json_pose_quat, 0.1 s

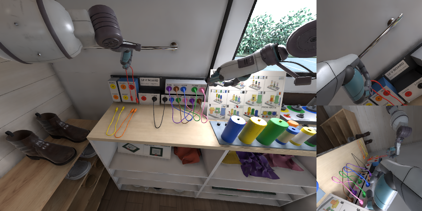R 708 -280 252, 64 -6 -77, 9 100 -1, 14, tips 24 34 133, 26 82 136, 9 54 93. L 854 164 297, 39 17 -91, -92 8 -38, 0, tips 24 -50 134, 28 -66 135, 9 -56 79. Base. Head 0 35. Camera 263 0 455, 81 0 -58, 0 -100 0
{"right": {"position": [0.708, -0.280, 0.252], "rotation": [0.339, 0.038, 0.940, -0.020], "gripper": 0.014, "thumb": [0.024, 0.034, 0.133], "index": [0.026, 0.082, 0.136], "middle": [0.009, 0.054, 0.093]}, "left": {"position": [0.854, 0.164, 0.297], "rotation": [0.203, -0.673, 0.707, -0.075], "gripper": 0.000, "thumb": [0.024, -0.050, 0.134], "index": [0.028, -0.066, 0.135], "middle": [0.009, -0.056, 0.079]}, "base": [0.000, 0.000, 0.000], "head": [-0.002, 0.619]}

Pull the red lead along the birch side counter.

{"right": {"thumb": [0.024, 0.033, 0.133]}, "left": {"position": [0.850, 0.125, 0.297], "gripper": 0.001, "thumb": [0.025, -0.056, 0.131], "index": [0.029, -0.062, 0.133], "middle": [0.009, -0.055, 0.079]}}
